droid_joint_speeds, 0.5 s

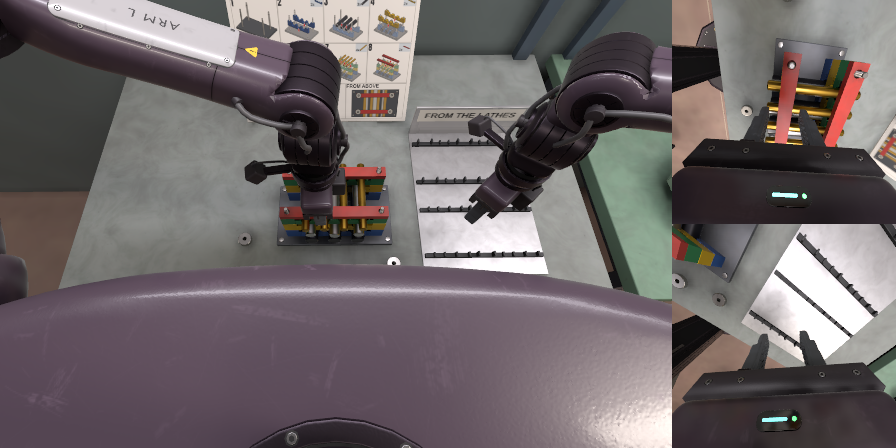R joints 112 66 -127 128 -72 -3 -74, 354 -270 149, 0 0 -100, 68 -74 0, 44. L joints 100 17 -113 115 -68 1 98, 359 26 139, 0 0 -100, 100 4 0, 42. Torso joints 841. Base. Head 0 68. Camera 112 -5 671, 37 0 -93, 0 -100 0

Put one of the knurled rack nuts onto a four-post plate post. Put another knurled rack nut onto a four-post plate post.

[-0.52, -0.61, 0.05, 0.04, 0.27, -0.41, 0.32, 0.59, 0.06, 0.63, -0.23, 0.33, 0.07, -0.17, -0.02, 0.62, 0.001, 0.000, 0.000, 0.000, 0.00, 0.00]
